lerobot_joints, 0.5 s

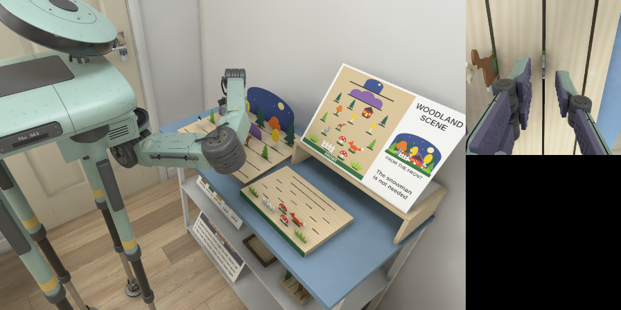R joints 72 108 -76 123 -67 92 -41, 602 -39 91, 0 0 -100, -100 -9 0, 24. Torso joints 575. Base. Camera 3 -839 824, 46 62 -63, 81 -59 1
{"j1.pos": 71.6, "j2.pos": 107.9, "j3.pos": -75.6, "j4.pos": 123.3, "j5.pos": -67.4, "j6.pos": 91.6, "j7.pos": -40.6, "grip.pos": 20, "t1.pos": 575.3, "forward.pos": 0.0, "left.pos": 0.0, "turn_left.pos": 0.0}

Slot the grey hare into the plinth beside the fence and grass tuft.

{"j1.pos": 71.2, "j2.pos": 104.9, "j3.pos": -81.4, "j4.pos": 125.7, "j5.pos": -72.6, "j6.pos": 88.1, "j7.pos": -39.6, "grip.pos": 20, "t1.pos": 575.3, "forward.pos": -0.1, "left.pos": 0.0, "turn_left.pos": 0.0}
